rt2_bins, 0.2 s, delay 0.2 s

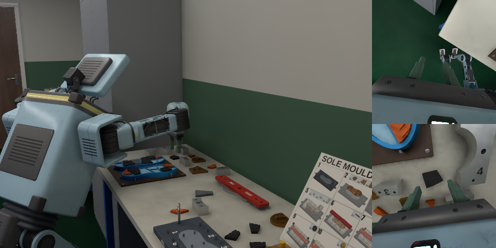R 625 -193 44, 0 0 -100, 46 89 0, 66. L 362 250 124, 0 0 -100, -28 -96 0, 44. Base. Camera -918 -1251 584, 82 53 -21, 54 -84 -1

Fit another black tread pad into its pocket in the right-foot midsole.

0 128 128 121 128 128 126 102 128 128 128 128 128 128 154 128 128 128
